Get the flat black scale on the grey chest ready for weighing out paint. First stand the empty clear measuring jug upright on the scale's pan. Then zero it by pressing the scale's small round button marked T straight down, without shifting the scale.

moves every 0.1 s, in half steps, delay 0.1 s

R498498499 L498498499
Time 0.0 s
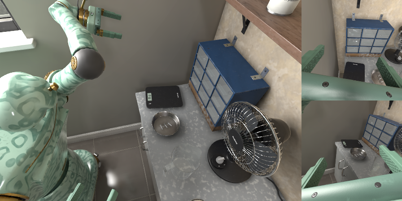C552 R463629276531517593589460478110e429688210 L469594424593533515511515402110e452585353

E500490
E500465
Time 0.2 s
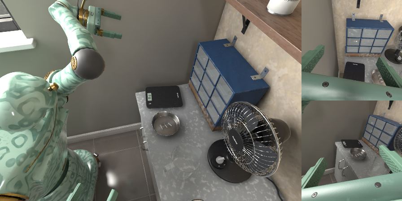C552 R462629276531517593589460478110e429688210 L469594424593533515511515402110e452585353

E500435
E500414
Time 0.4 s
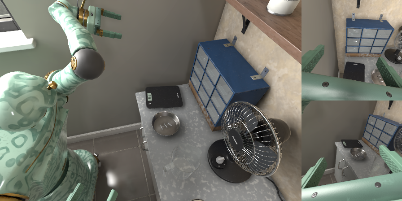C552 R462629276531517593589460478110e429688210 L469594424593533515511515402110e452585353

E500413
E500435
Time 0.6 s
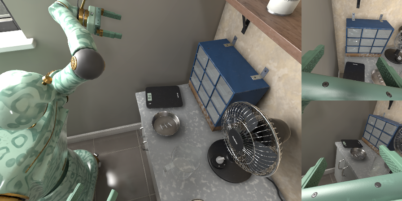C552 R462629276531517593589460478110e429688210 L469594424593533515511515402110e452585353

hold
hold
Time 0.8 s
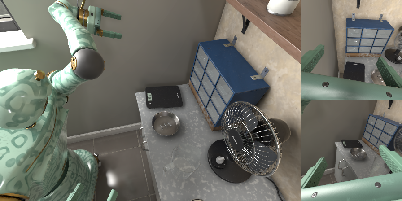C552 R462629276531517593589460478110e429688210 L469594424593533515511515402110e452585353

hold
hold
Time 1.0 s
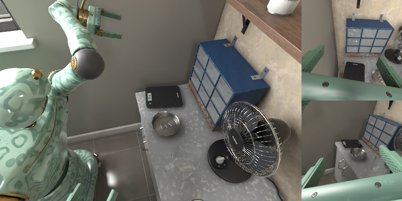C552 R462629276531517593589460478110e429688210 L469594424593533515511515402110e452585353

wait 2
L501500503
L512500507505498504500
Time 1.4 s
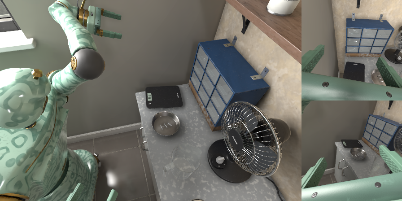C552 R462629276531517593589460478110e429688210 L469594424593533515511515402110e452585353

R499500502 L528500512512496509494e525530501
L547502517519492511500e545558499
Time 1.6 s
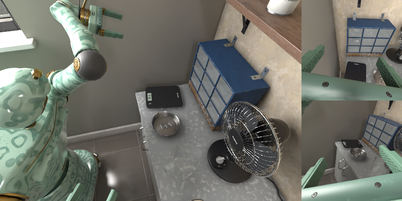C552 R462629276531517593589460478110e429688210 L471594425592535517511518402110e454587353

L564506517525488513490e564594504
L576512506529486513500
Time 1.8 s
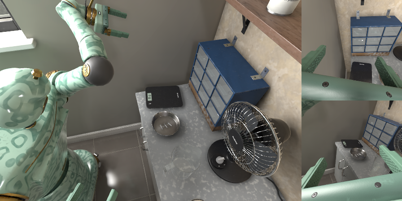C552 R462629276531517593589460478110e429688210 L477594427590537523514527405100e458593353

L584518492530486511494
R498498499 L579526471527486508500
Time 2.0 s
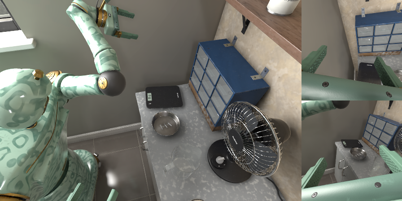C552 R463629276531517593589460478110e429688210 L486596427586539532517538409094e466606353

L573536452523486502495e526676510
L564542436516490497500e509676529
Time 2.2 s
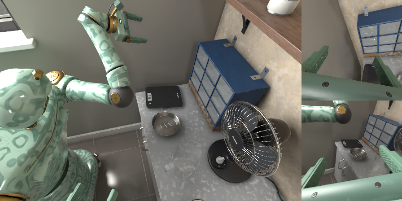C552 R462629276531517593589460478110e429688210 L494599423583538541521547414089e472624354

L554546426510494495494e492658533
L542552420505498493500e477632522
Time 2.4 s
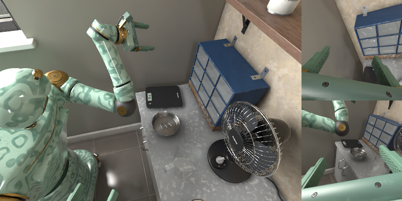C552 R463629276531517593589460478110e429688210 L501604415582535546524552418083e473643356

L535554415499500491495e468612512
L531554415495502492500
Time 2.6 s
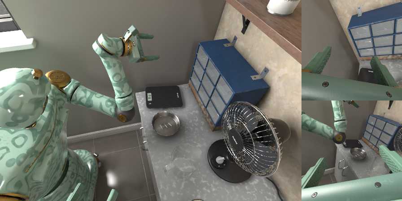C552 R463629276531517593589460478110e429688210 L506611406582532547526552419078e470658359

L526556416492504493494
L523558415490504492500
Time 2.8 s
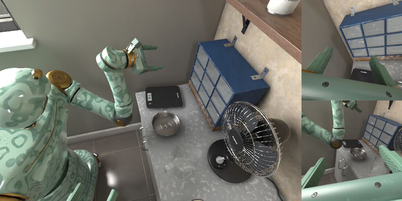C552 R462629276531517593589460478110e429688210 L509617397583531546527550418072e466669360

L519560411488506493495
L518560411486508497500
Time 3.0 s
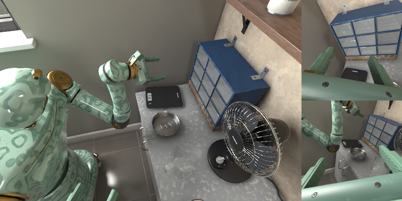C552 R463629276531517593589460478110e429688210 L512624387585530544527546415067e462677361

L519560413484510498494e470544512
L519562411481512499500e474538518
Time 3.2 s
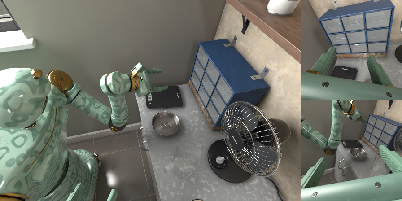C552 R462629276531517593589460478110e429688210 L514630377586532540525541412061e458683361

L519566411478514501495
L519564411477516504500
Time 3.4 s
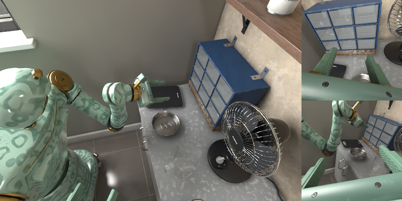C552 R463629276531517593589460478110e429688210 L516638367588535533521535409056e455687363

L520564409476518508495
L524560411472520511500
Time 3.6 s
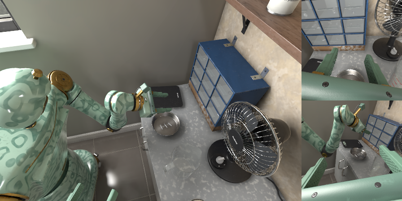C552 R463629276531517593589460478110e429688210 L519645358589539525515527405051e452690364

L525558413473520516495
L526550416474520518500
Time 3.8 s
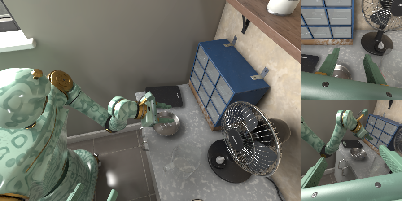C552 R463629276531517593589460478110e429688210 L522652348588546514507518402046e451692364

L529542421476522519497e505492487
L529534432478520520500e516484497
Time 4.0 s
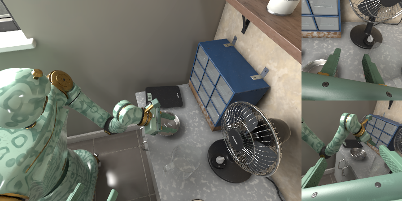C552 R462629276531517593589460478110e429688210 L525658339585553503499509400043e450692361

L527524442481518518500e522478504
L520514456486514516500e519480501
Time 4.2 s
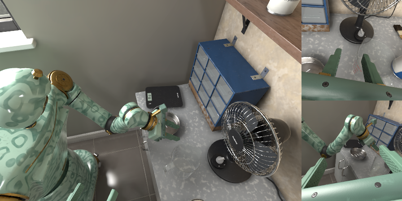C552 R463629276531517593589460478110e429688210 L528662332580559493491501400043e452690360

L512506472491510512500
L505500487494506504500
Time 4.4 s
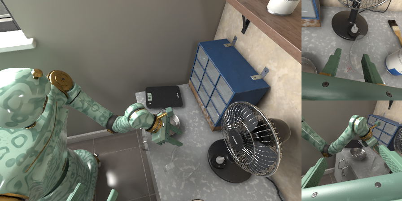C552 R463629276531517593589460478110e429688210 L530664328576564487487496401043e454688361

hold
hold
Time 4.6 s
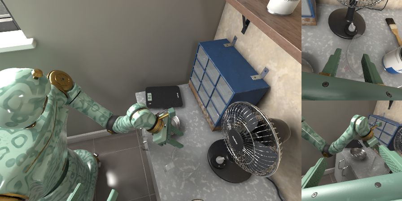C552 R463629276531517593589460478110e429688210 L530664326575564485486494401043e454687360

hold
L500498500
hold
L506504502
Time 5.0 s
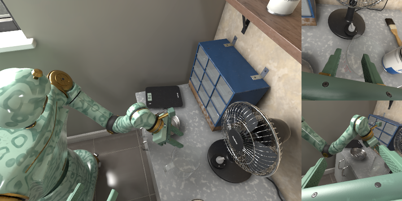C552 R463629276531517593589460478110e429688210 L531664326575564485485494401043e454687359

L515516501
L524532498e493508502
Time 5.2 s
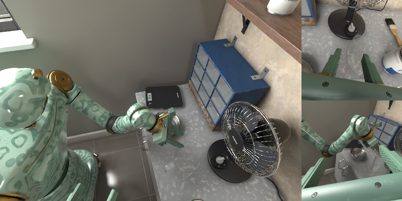C552 R462629276531517593589460478110e429688210 L531664327575564485485494401043e454687359

L531542496497500501500e495510513
L532544499497500501494e493510508
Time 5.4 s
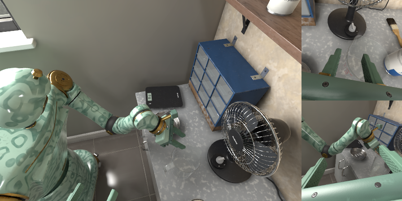C552 R462629276531517593589460478110e429688210 L534668326575564485486494401043e453688359

L526540499e488512498
L518534498501500498497e488510493
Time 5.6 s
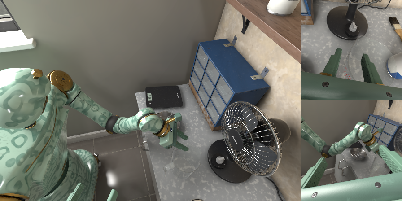C552 R463629276531517593589460478110e429688210 L538673326575564484486493401037e452689360

L513528498e489508496
L509518499
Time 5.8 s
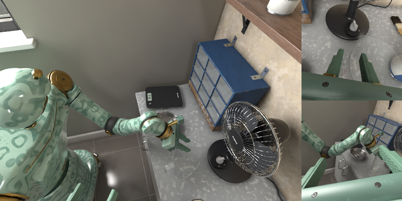C552 R463629276531517593589460478110e429688210 L540677326575564484486493401034e451690360

L503508499
L500500500
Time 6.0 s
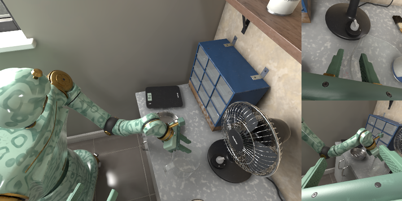C552 R462629276531517593589460478110e429688210 L541680326575564484486493401034e450691359

hold
L498496499500500500466
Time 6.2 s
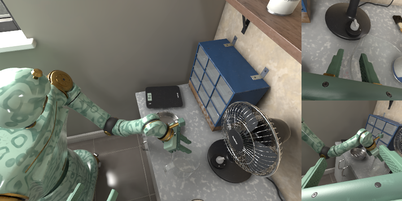C552 R463629276531517593589460478110e429688210 L541680326575564484486493401034e450691359

L498498499
hold
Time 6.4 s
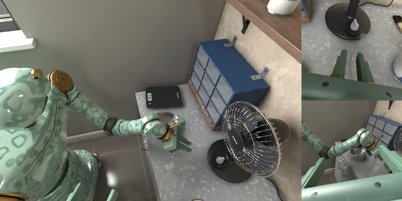C552 R463629276531517593589460478110e429688210 L541680326575564484486493401008e450691359

hold
L499490502
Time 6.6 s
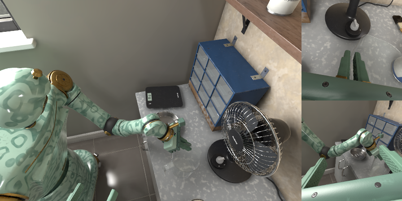C552 R462629276531517593589460478110e429688210 L541680326575564484486493401008e450691359

L499474502
L499454504
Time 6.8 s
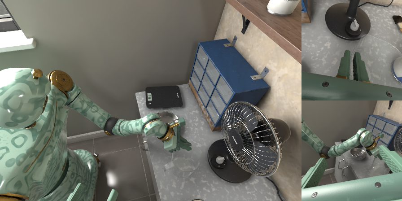C552 R463629276531517593589460478110e429688210 L541679326575564485486493401008e451690359

L495440507
L496440511
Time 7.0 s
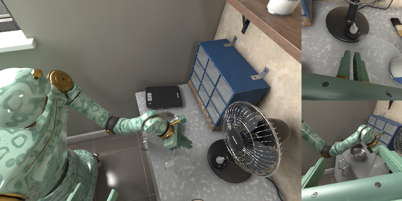C552 R463629276531517593589460478110e429688210 L541673326575564485485493401008e453688359

L498454512
L497472508498500499500
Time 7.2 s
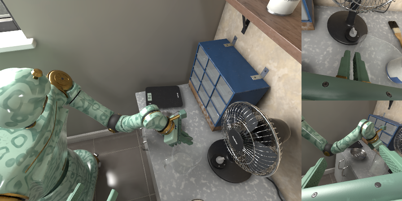C552 R463629276531517593589460478110e429688210 L541667328575564485486493401008e456685360

L497486503
hold
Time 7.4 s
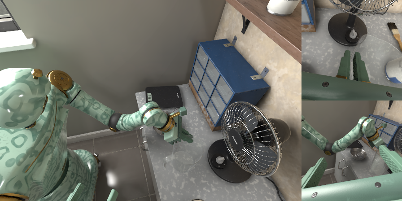C552 R463629276531517593589460478110e429688210 L541665328575564484485493401008e457683361

L500498500
hold
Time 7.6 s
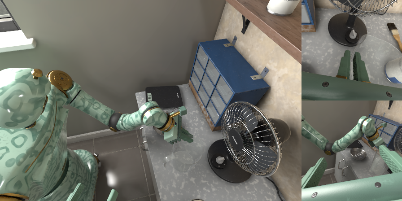C552 R463629276531517593589460478110e429688210 L541665328575564484485493401008e458683361

hold
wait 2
L496496501
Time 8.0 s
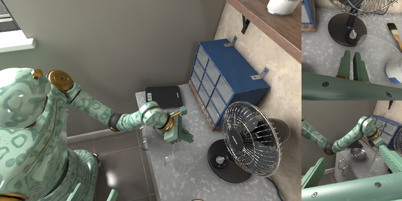C552 R463629276531517593589460478110e429688210 L541665328575564484485493401008e458683361

hold
hold
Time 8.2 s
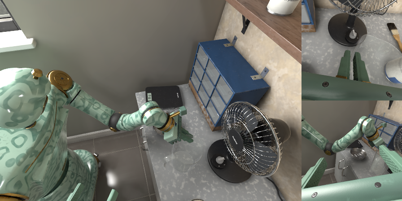C552 R463629276531517593589460478110e429688210 L541664328575564484485493401008e458683361

hold
L495494519500496500500
L490490545500490500500e506504530
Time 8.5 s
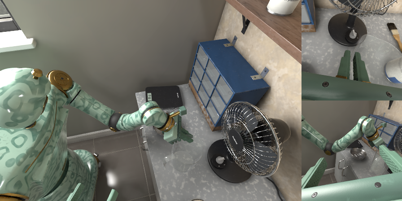C552 R463629276531517593589460478110e429688210 L541665328575564484485493401008e458683361

L486488574500484500500e508508548
L483486594500480500500e507508558
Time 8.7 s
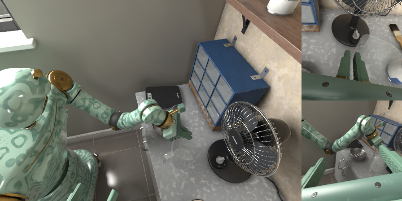C552 R463629276531517593589460478110e429688210 L540664333576564487489493401008e458684364

L479486605497478501500e504506565
L477486609497478501500e501504568
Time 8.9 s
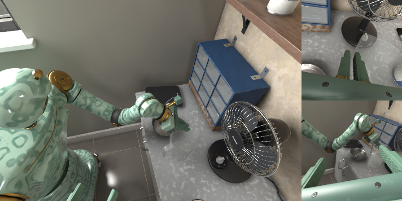C552 R463629276531517593589460478110e429688210 L538663343577564493496493400008e459685370

L479488611500478500500e498502570
L479490611500476500500e496502571
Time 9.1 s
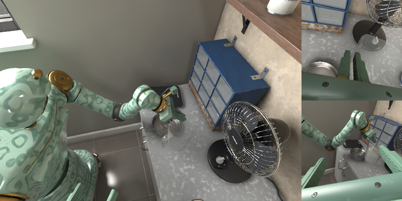C552 R462629276531517593589460478110e429688210 L536661355577564498504492400008e459686378

L478492613500476500500e491500571
L478494613500476500500
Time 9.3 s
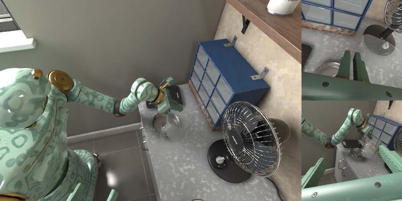C552 R463629276531517593589460478110e429688210 L533660367577564505513492401008e458686386

L476496613500476500500
L477498611499476502500
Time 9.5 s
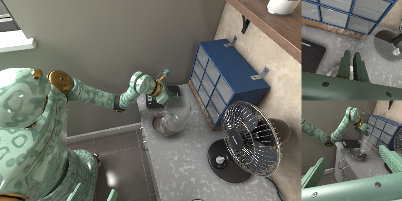C552 R463629276531517593589460478110e429688210 L531660380576564512521492403008e457686393

L477500611499476502500
L477504611500476500500
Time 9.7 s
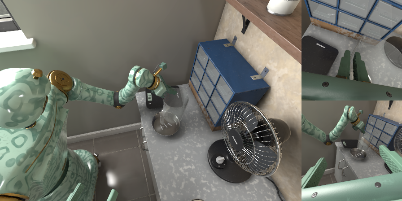C552 R463629276531517593589460478110e429688210 L528660392574564518530492405008e455686399

L477512611500476500500e470512542
L476520608500476500500e467516533
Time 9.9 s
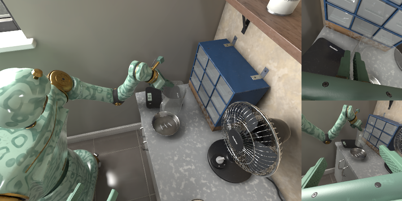C552 R463629276531517593589460478110e429688210 L526660404573564525538492408008e452687404

L476528602500476500500e466522517
L479532592502478501500e468524505
